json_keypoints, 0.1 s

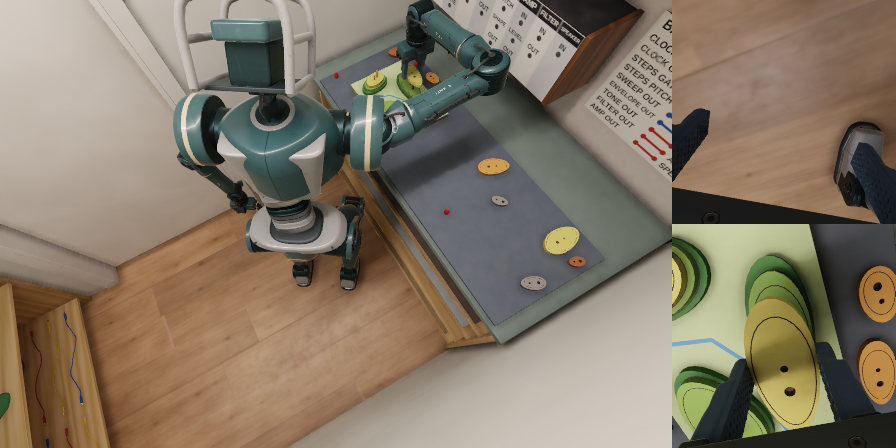R 460 -341 902, -1 -1 -100, 48 -88 0, 48. L 153 362 340, 0 1 -100, 0 -100 -1, 110. Base. Camera -465 -237 1773, 37 11 -92, 9 -99 -8
{"right": {"points": [460.7, -340.4, 1021.8, 443.7, -311.2, 901.8, 476.1, -371.1, 901.9]}, "left": {"points": [152.4, 361.7, 459.7, 152.9, 297.5, 339.3, 152.9, 427.5, 340.1]}, "base": [0.0, 0.0, 0.000]}

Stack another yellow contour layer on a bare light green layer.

{"right": {"points": [459.4, -341.4, 1016.8, 446.2, -316.2, 896.8, 473.3, -366.3, 896.8]}, "left": {"points": [152.5, 361.7, 459.6, 152.9, 297.4, 339.2, 152.9, 427.4, 340.0]}, "base": [-0.3, 0.1, 0.000]}
